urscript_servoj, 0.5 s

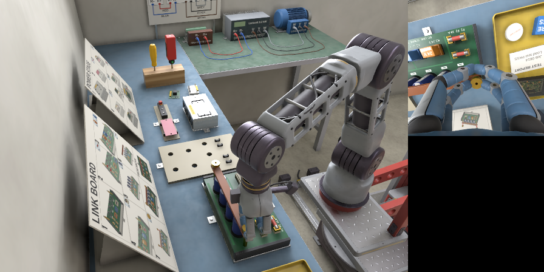R joints -22 18 88 2 78 -58, 798 205 97, -7 0 -100, 18 98 -1, 0, tips 19 -6 142, 18 3 140, -18 16 145, -18 -15 145. Torso joints 148. Base. Camera 1037 592 715, -23 -75 -62, -96 29 0
servoj([-0.3867, 0.3091, 1.5337, 0.0311, 1.3633, -1.0151])
rq_move(255)
set_thumb([0.019, -0.006, 0.142])
set_index([0.018, 0.003, 0.140])
set_middle([-0.018, 0.016, 0.145])
set_ring([-0.018, -0.015, 0.145])
set_torso([0.148])
set_base([0.000, 0.000, 0.0000])

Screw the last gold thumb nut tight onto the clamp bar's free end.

servoj([-0.3845, 0.3048, 1.5378, 0.0794, 1.2965, 0.0839])
set_thumb([0.019, -0.013, 0.143])
set_index([0.018, 0.009, 0.142])
set_middle([-0.018, 0.005, 0.142])
set_ring([-0.018, -0.004, 0.142])
set_base([0.000, 0.000, 0.0004])
